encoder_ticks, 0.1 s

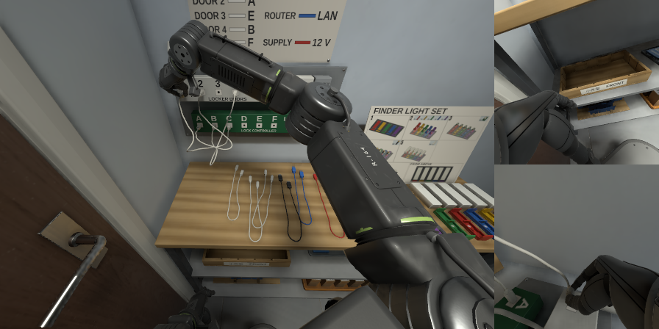R joints 106 19 -80 63 73 -59 -32, 715 -67 1156, 64 -30 -71, 42 91 0, 2, tips 13 27 104, 14 47 106, 6 38 53, -8 36 47, -18 35 43. L joints -29 4 -26 126 0 -68 23, 265 17 661, -23 -32 -92, -97 13 20, 81, tips 13 10 103, 18 -89 104, 3 -90 105, -11 -90 102, -24 -88 86. Torso joints 646. Base. Head -24 40. Camera 130 -35 1326, 70 -31 -64, -41 -91 0
3248,2264,1132,2762,2882,1378,1686,2,13,27,104,14,47,106,6,38,53,-8,36,47,-18,35,43,1718,2089,1754,3485,2047,1270,2308,81,13,10,103,18,-89,104,3,-90,105,-11,-90,102,-24,-88,86,646,0,0,2048,1774,2503

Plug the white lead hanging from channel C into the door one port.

3246,2269,1126,2768,2857,1399,1684,0,14,38,101,15,37,102,6,37,54,-9,36,47,-18,35,43,1717,2089,1754,3485,2047,1270,2308,81,13,10,103,18,-89,104,3,-89,105,-11,-90,102,-24,-88,86,646,0,0,2048,1775,2504
